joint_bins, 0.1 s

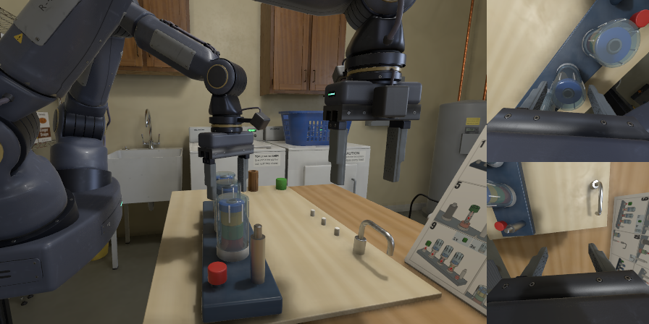R joints -10 43 -40 62 7 75 74, 571 -362 203, 0 0 -100, 100 -9 0, 72. L joints -61 60 -28 78 10 60 154, 424 -140 131, 0 0 -100, -89 -46 0, 72. Torso joints 572. Base. Camera 315 -646 280, 27 95 -17, 96 -27 0

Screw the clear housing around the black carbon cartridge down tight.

128 128 128 128 128 128 128 168 128 128 128 128 128 128 128 125 128 128 128 128
